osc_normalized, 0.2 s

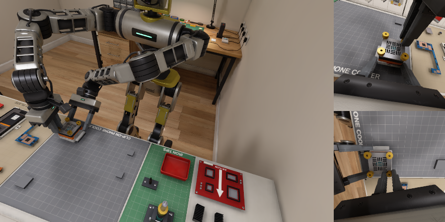R 532 -134 66, 0 0 -100, 94 34 0, 14. L 469 -115 23, 78 9 -62, 11 -99 0, 66. Base. Camera 747 325 571, -69 -18 -70, -37 92 13

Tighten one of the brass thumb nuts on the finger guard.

[0.000, 0.000, 0.000, 0.000, 0.000, -0.652, 0.85, 0.000, 0.000, 0.000, 0.000, 0.000, 0.000, 0.09, 0.000, 0.000, 0.000]
